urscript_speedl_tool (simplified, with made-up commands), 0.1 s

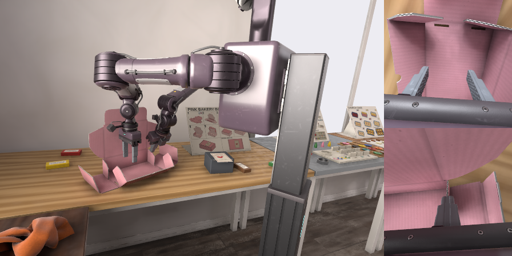R -180 378 1066, -39 84 39, 71 0 70, 0. L -252 364 915, 0 100 1, -71 -1 71, 66. Base. Camera 1261, 1 23 97, 100 -6 0

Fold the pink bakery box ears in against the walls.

right: speedl(in_tool([0.000, 0.000, 0.000, 0.00, 0.00, 0.00]), a=5)
right: rq_move(254)
left: speedl(in_tool([0.161, -0.102, -0.080, 0.00, 0.00, 0.00]), a=5)
left: rq_move(103)
set_base([0.000, 0.000, 0.00])
